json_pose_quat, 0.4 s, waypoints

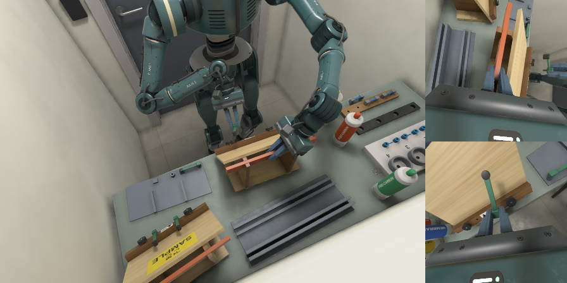R 387 -122 132, 66 -4 -75, -31 -93 -22, 15. L 579 -84 194, -4 -58 -81, -100 6 1, 9. Base. Camera 839 -321 842, -51 12 -86, 38 92 -10
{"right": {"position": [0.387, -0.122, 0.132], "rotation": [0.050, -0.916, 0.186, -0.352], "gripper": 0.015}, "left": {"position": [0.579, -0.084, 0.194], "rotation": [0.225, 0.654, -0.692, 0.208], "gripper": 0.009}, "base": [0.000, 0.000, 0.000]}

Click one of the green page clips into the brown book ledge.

{"right": {"position": [0.385, -0.059, 0.111], "rotation": [0.008, -0.899, 0.070, -0.433], "gripper": 0.000}, "left": {"position": [0.579, -0.084, 0.193], "rotation": [0.225, 0.654, -0.691, 0.208], "gripper": 0.000}, "base": [0.001, 0.000, -0.001]}
